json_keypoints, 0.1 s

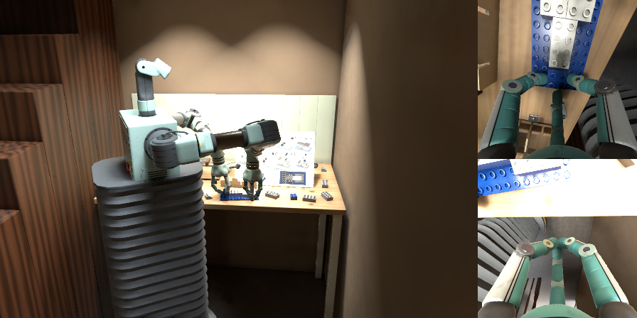R 467 9 60, 0 0 -100, 49 -87 0, 0, tips 0 -7 146, 5 5 147, -8 5 147. L 390 185 35, 12 -3 -99, 26 -96 6, 30, tips 0 25 146, 22 -13 146, -16 -9 144. Base. Camera -185 -1382 810, 36 87 -34, 92 -39 -1
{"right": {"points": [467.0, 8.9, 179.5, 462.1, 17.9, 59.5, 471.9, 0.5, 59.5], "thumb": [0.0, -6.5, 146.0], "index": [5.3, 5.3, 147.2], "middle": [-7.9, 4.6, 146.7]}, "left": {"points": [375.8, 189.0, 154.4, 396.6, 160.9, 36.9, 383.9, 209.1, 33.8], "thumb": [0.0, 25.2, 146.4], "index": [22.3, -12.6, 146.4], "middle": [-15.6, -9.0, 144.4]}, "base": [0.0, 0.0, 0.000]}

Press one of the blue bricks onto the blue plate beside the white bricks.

{"right": {"points": [467.0, 8.9, 179.6, 462.0, 17.9, 59.6, 471.8, 0.5, 59.6], "thumb": [0.0, -3.2, 144.8], "index": [0.8, 2.4, 144.7], "middle": [-3.2, 3.6, 144.7]}, "left": {"points": [378.0, 188.4, 150.0, 397.0, 167.6, 32.0, 388.2, 201.1, 29.8], "thumb": [0.0, 20.8, 145.0], "index": [18.4, -7.4, 144.4], "middle": [-15.3, -8.8, 144.3]}, "base": [-0.1, 0.1, 0.000]}
